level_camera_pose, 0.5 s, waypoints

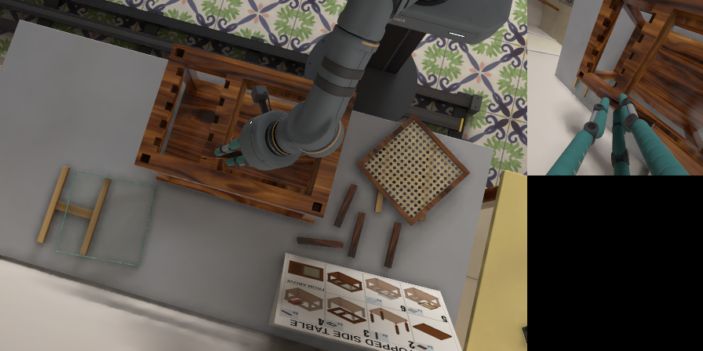R -75 1008 201, -52 85 4, 49 26 83, 21. Base. Camera 1350, 0 99 15, 100 0 0
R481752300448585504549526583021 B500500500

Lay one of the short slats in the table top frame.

R454762308450585513563526573000
